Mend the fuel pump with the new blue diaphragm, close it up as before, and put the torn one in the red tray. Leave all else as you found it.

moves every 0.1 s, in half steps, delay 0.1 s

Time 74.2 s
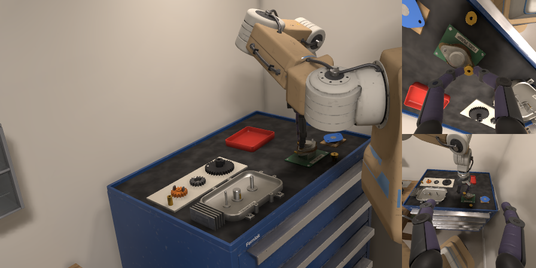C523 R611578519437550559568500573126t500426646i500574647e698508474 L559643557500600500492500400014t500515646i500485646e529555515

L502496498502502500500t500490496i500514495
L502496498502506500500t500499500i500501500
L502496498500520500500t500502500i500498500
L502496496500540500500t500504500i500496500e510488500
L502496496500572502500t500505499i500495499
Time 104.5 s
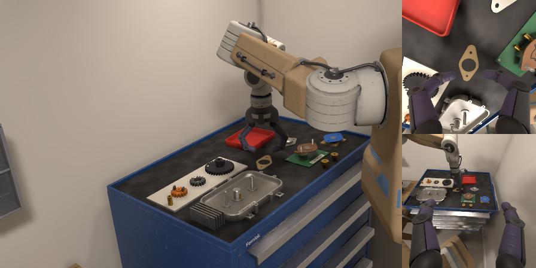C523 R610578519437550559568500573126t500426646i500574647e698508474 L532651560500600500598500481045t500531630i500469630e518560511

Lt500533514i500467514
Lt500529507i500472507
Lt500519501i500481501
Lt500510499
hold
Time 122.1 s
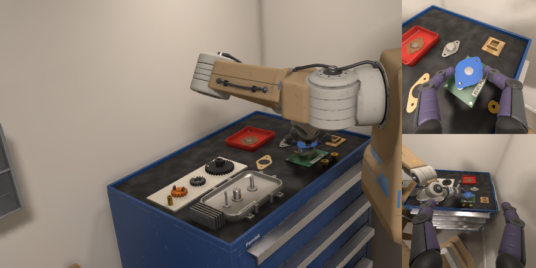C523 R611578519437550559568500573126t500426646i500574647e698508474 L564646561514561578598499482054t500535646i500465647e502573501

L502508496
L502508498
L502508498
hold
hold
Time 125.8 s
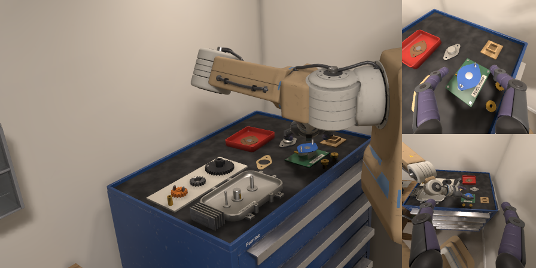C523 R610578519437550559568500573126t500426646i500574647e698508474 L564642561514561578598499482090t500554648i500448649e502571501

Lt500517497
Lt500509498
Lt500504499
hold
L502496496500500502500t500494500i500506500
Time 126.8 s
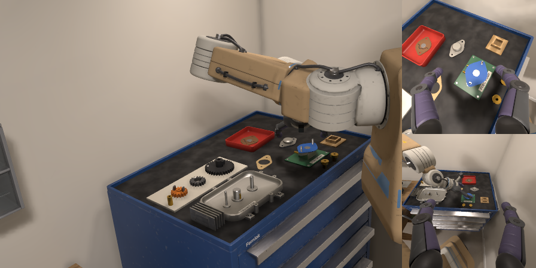C523 R611578519437550559568500573126t500426646i500574647e698508474 L558639561512574566598502480102t500560646i500441647e502564500

L416498500445506516500t500495500i500511500
L424512501443508515500t500494500i500512497
L436526499443508513500t500493499i500512492
L450538500447508512500t500492500i500513487e568496555
L464546500456506510500t500492498i500511487
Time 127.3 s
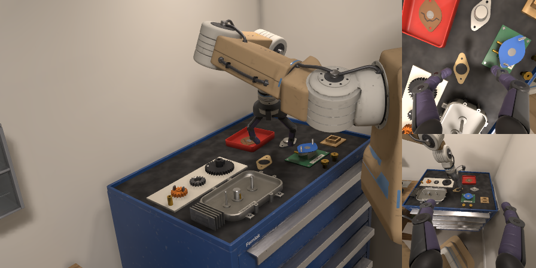C523 R610578519437550559568500573126t500426646i500574647e699508474 L537644560504598522596502472073t500550646i500460642e505557501

L476538501468504509500t500492495i500504493
L486524499480502505500t500492492i500503496
L494508498t500491489i500501498
Lt500490491i500500499
Lt500488498i500510496
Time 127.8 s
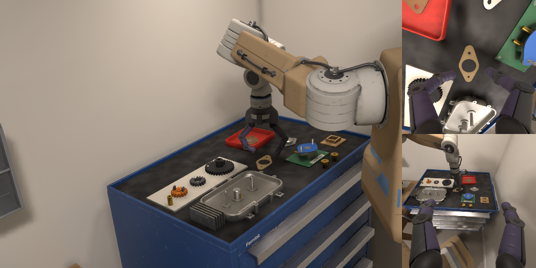C523 R611578519437550559568500573126t500426646i500574647e698508474 L532651560500600500595500469051t500536636i500469631e519560511

Lt500502502i500500499
L502500498t500502498i500499500
L502508496t500501494
L502518496500502500500
L502524496
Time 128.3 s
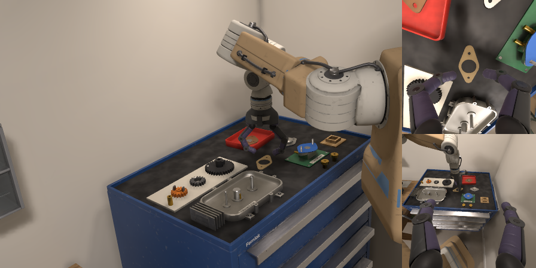C523 R611578519437550559568500573126t500426646i500574647e698508474 L532653560500600500595500469046t500532631i500470630e519560511

L502524498
L502518498
L502510498
L502508496
L502508496
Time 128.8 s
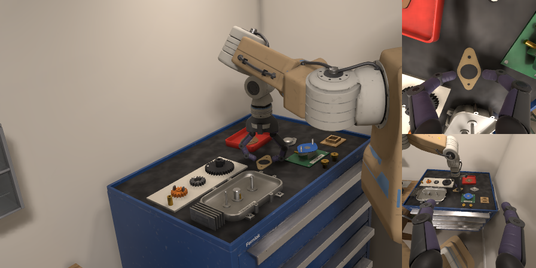C523 R611578519437550559568500573126t500426646i500574647e698508474 L532659560500600500595500468045t500531630i500469630e519564512

hold
hold
Lt500493501i500504501
hold
hold
L502500496t500501500i500500501
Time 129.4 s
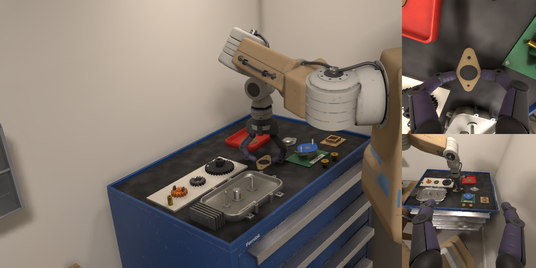C523 R611578519437550559568500573126t500426646i500574647e698508474 L532659560500600500595500468039t500527630i500471630e519564512

Lt500499499i500504499
Lt500498498i500506498
L502498496
L504486496t500497499
L506470496500502500500
L516450499500508500500
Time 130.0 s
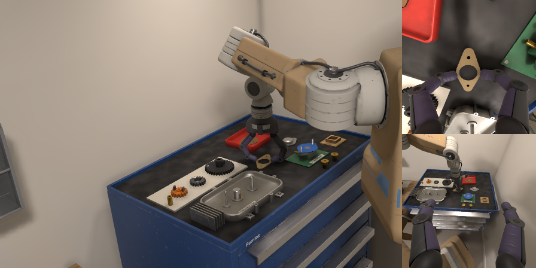C523 R610578519437550559568500573126t500426646i500574647e698508474 L533658560500600500595500468039t500527630i500472630e519564512

L528438497498516502500
L540436498498520502500
L550440500500522500500
L562456501500522500500
L572474501500522500500
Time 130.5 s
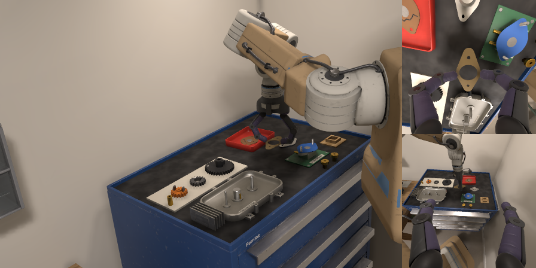C523 R611578519437550559568500573126t500426646i500574647e698508474 L542644561500600500589500453039t500527630i500472630e523555512

L582486502500522500500
L582496502500522500500
L574506501500520500500
L560514501500518498500
L534518498500510498500
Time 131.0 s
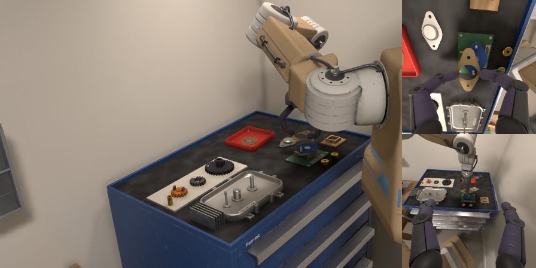C523 R611578519437550559568500573126t500426646i500574647e698508474 L561643562499600500578500437039t500527630i500472630e536553516

L514518497500506500500
L504510498
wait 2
L500498496
hold
L500500496500498500500
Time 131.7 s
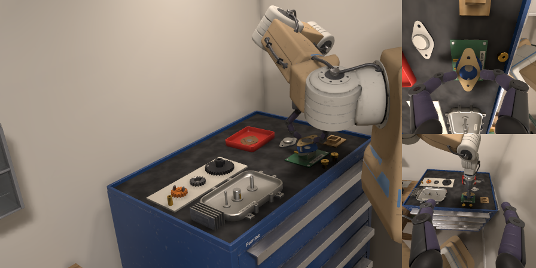C523 R611578519437550559568500573126t500426646i500574647e698508474 L564646562500600500575500434039t500527630i500472630e539556518

L500502496
L500504496
L502504496
L502502496
L500500496
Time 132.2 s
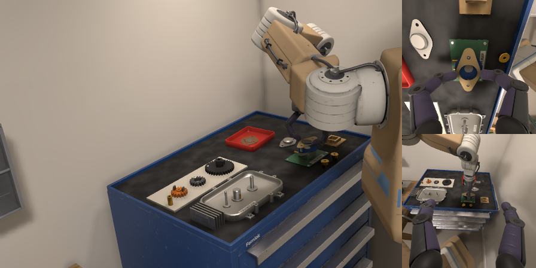C523 R611578519437550559568500573126t500426646i500574647e698508474 L564648562500600500576500435039t500527630i500472630e539557518

hold
hold
L502498498
hold
hold
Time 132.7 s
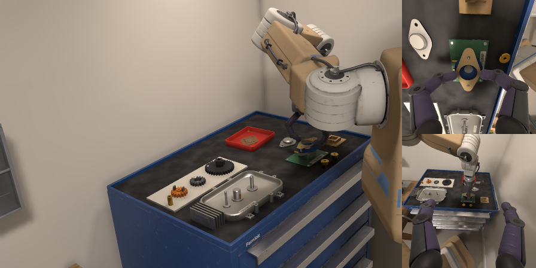C523 R611578519437550559568500573126t500426646i500574647e698508474 L564648562500600500576500435039t500527630i500472630e539557518

L500502496
L500506496
L500508496
L500508498502498500500
L502508498
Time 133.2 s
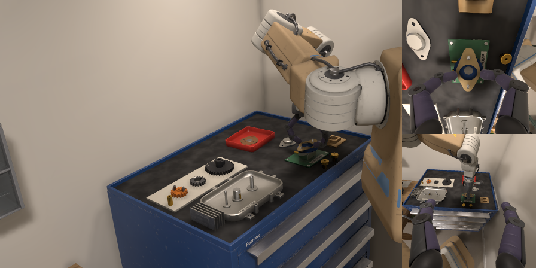C523 R611578519437550559568500573126t500426646i500574647e698508474 L564650562500600500576500435039t500527630i500472630e539558518

L502506496
hold
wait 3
L500498498
hold
L500498496
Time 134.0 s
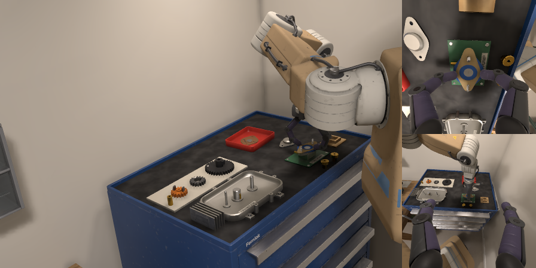C523 R611578519437550559568500573126t500426646i500574647e698508474 L564652562500600500576500435039t500527630i500472630e539559518

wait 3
Lt500499500i500503500
Lt500499500i500501500
Lt500502500i500498500
hold
Lt500502500
hold
Lt500501500i500498500
L500496498
L500488498t500501500
L500474496t500501500
L500464496i500501500
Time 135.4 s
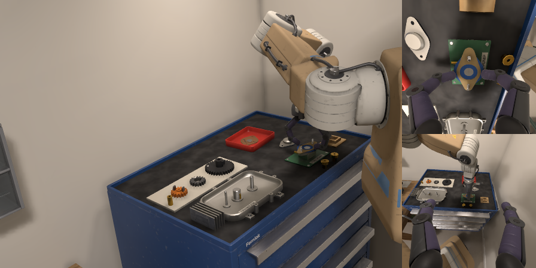C523 R611578519437550559568500573126t500426646i500574647e698508474 L564650562500600500576500435044t500530630i500469630e539559518

L502462496i500501501
L502472496
L502484498
hold
hold
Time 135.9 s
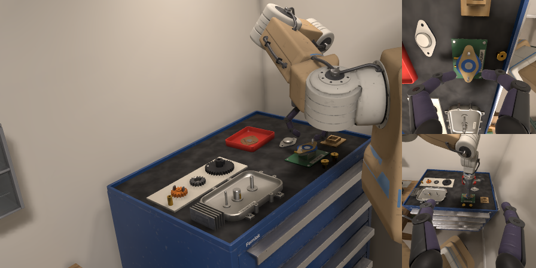C523 R611578519437550559568500573126t500426646i500574647e698508474 L564644562500600501576500435044t500530630i500470631e538555517

hold
Lt500502503i500498502
Lt500511511i500489510
Lt500526517i500473516
Lt500535514i500467514
Lt500529506i500472507
Lt500519500i500481501
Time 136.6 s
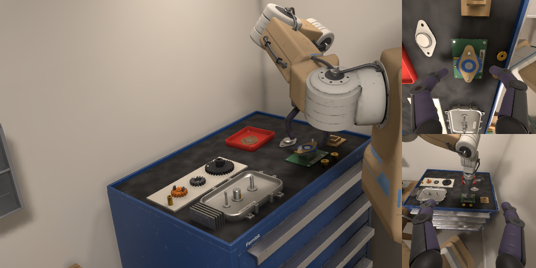C523 R611578519437550559568500573126t500426646i500574647e698508474 L564644562500600500576500435093t500555647i500445646e538555517

Lt500509498
hold
hold
L498486500510494498500t500488500i500512500
L494476508520486497500t500486500
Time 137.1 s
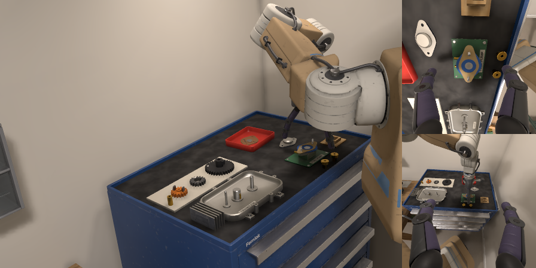C523 R611578519437550559568500573126t500426646i500574647e698508474 L564644562500600500576500435126t500574646i500426647e538555517

L487472519534476496500t500488500i500510499
L485476531544468492500t500493500i500509499
L480482541551464486500t500495500i500510499
L478492547553466482500t500495500i500511500
L478506547551468480500t500495500i500512500
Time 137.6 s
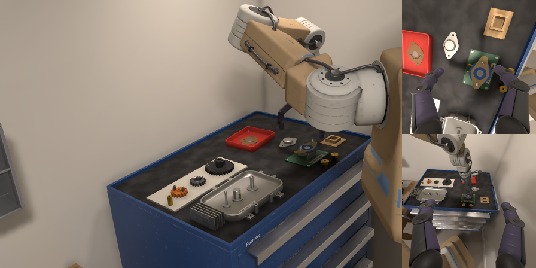C523 R611578519437550559568500573126t500426646i500574647e698508474 L561639570502595532589513457098t500558646i500443647e523553512

L480518545551468478500t500493500i500512500
L484528537549470476500t500493500i500512500
L487534529547474474500t500492500i500512500
L489532518539482480500t500493500i500512500
L492526510527488485500t500492500i500505500
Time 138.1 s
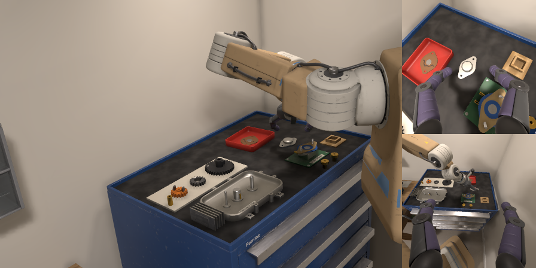C523 R611578519437550559568500573126t500426646i500574647e698508474 L556644582505571570599505488071t500548646i500460647e510566507

L498514504514494493500t500492500i500505500
Lt500489500i500504500
Lt500497499i500506499
Lt500484496i500526492
L500498498t500495499i500506499
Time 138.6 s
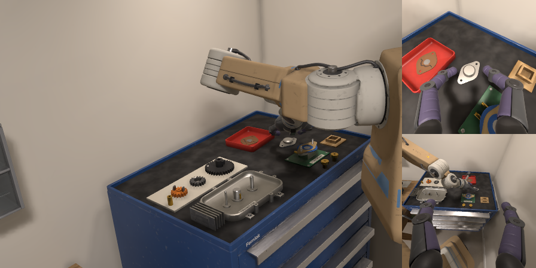C523 R611578519437550559568500573126t500426646i500574647e698508474 L554647584505561579600500494049t500535646i500469647e507573506

L500508506500502500500t500482496i500520494
L501518512502504500500t500503502i500487504
L503522512502504500500
L504522508500504500500
L504518504
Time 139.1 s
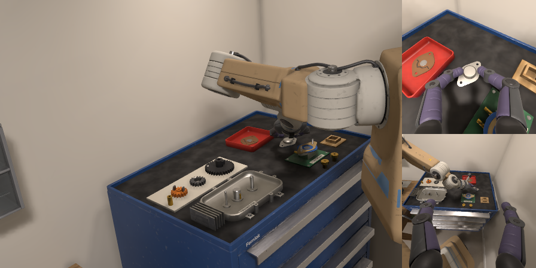C523 R610578519437550559568500573126t500426646i500574647e698508474 L554651586506561579600500492033t500527645i500477646e508575506

L502514498
L500506496
hold
L502498498
hold
